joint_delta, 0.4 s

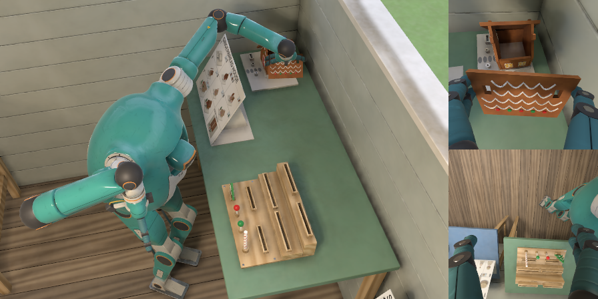R joints 81 134 -30 120 -42 111 82, 202 -398 1217, 0 0 -100, -59 81 0, 126, tips 0 -84 140, 12 83 141, -12 83 141. L joints 128 103 -124 96 -108 92 31, 384 655 1042, -11 62 -78, 96 27 8, 126, tips 0 84 140, 12 -84 140, -12 -84 140. Torso joints 463. Base. Camera 694 -1009 2422, -23 60 -76, 95 32 -3

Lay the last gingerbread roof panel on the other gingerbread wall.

Rt500500500i500500500m500500500 L429496505278591459383499t500491504i500508504m500507503 B500500500
